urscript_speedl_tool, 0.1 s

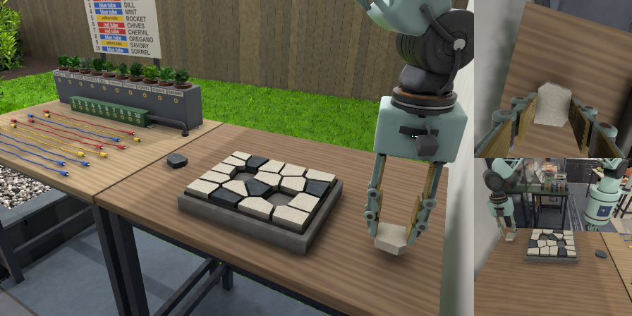R 293 401 506, 1 100 0, -92 1 39, 52. Camera 472, -1 44 90, 100 2 0

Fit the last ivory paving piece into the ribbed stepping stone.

speedl(in_tool([-0.029, 0.223, -0.085, 0.01, -0.07, 0.31]), a=5)
rq_move(193)
